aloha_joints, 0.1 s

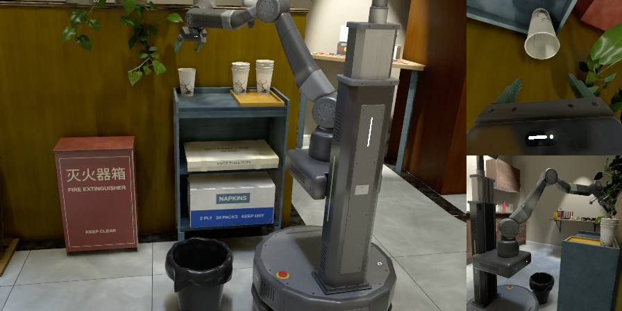R joints -45 44 45 -19 55 30, 676 454 984, 60 23 -77, -36 93 0, 96. Torso joints 261. Base. Camera -1381 715 1229, 91 -22 -35, -22 -97 3
[-0.793, 0.772, 0.792, -0.332, 0.958, 0.531, 0.88, 0.261, 0.000, 0.000, 0.000]

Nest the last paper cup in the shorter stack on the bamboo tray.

[-0.794, 0.775, 0.820, -0.338, 0.929, 0.542, 0.88, 0.261, 0.000, 0.000, 0.000]
